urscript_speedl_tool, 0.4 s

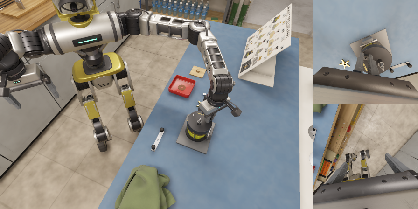R -408 484 397, 0 100 0, -93 0 -36, 110. L 206 673 437, 0 100 0, -87 0 -50, 13. Base. Camera 793, -2 79 61, 100 2 0

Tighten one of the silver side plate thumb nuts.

speedl(in_tool([0.000, 0.000, 0.000, 0.00, 0.00, 0.00]), a=5) # right
rq_move(0) # right
speedl(in_tool([0.000, -0.002, 0.000, 0.00, 0.00, 1.92]), a=5) # left
rq_move(255) # left
set_base([0.000, 0.000, 0.000])
